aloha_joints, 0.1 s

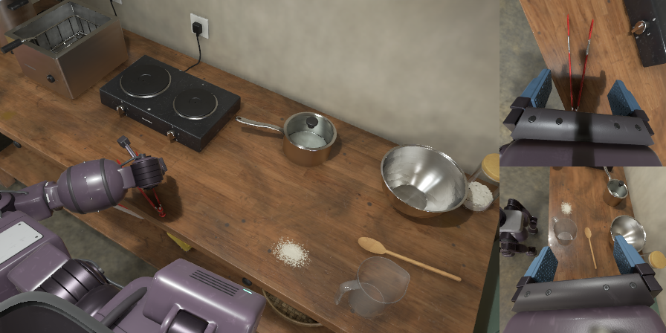R joints 46 69 17 93 -61 98 -68, 599 -410 419, 18 81 -56, 93 4 36, 94. L joints 17 72 -8 126 29 -98 -81, 533 482 126, 35 54 -77, 87 -49 6, 94. Torso joints 176. Camera 67 -118 1052, 55 30 -78, 52 -86 4
[0.291, 1.251, -0.138, 2.195, 0.504, -1.705, -1.417, 1.00, 0.806, 1.208, 0.289, 1.632, -1.061, 1.716, -1.193, 1.00, 0.176]

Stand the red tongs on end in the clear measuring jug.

[0.358, 1.208, -0.224, 2.139, 0.477, -1.779, -1.394, 1.00, 0.798, 1.215, 0.299, 1.613, -1.056, 1.731, -1.210, 1.00, 0.176]
